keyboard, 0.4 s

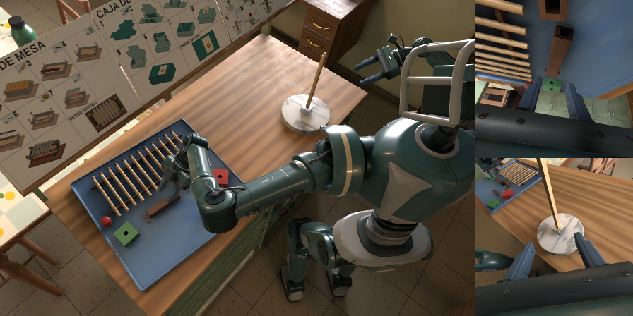R 487 867 925, -82 57 -7, -8 0 100, 67. L -189 1012 502, -49 78 -40, 64 0 -77, 40. Base. Camera 1916, 4 84 54, 100 -4 0

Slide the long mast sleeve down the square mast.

L> a3 f13 s2
